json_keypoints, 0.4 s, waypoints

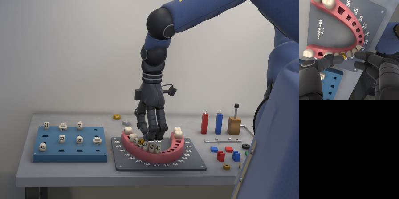R 476 -508 885, 1 -1 -100, -66 75 -1, 26, tips 0 -25 159, 15 22 160, -15 25 161. Base. Camera 95 777 1420, 27 -92 -30, -95 -31 7
{"arm": {"points": [475.6, -506.9, 1004.9, 491.9, -525.5, 885.1, 461.1, -490.9, 884.6], "thumb": [0.0, -25.3, 158.9], "index": [15.2, 22.4, 160.1], "middle": [-15.2, 24.6, 160.7]}, "base": [0.0, 0.0, 0.000]}

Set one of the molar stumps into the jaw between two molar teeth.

{"arm": {"points": [635.8, -512.9, 997.4, 647.9, -534.9, 877.6, 625.5, -492.3, 877.3], "thumb": [0.0, -25.8, 158.9], "index": [15.2, 23.9, 160.1], "middle": [-15.2, 24.3, 159.7]}, "base": [0.0, 0.0, -0.001]}
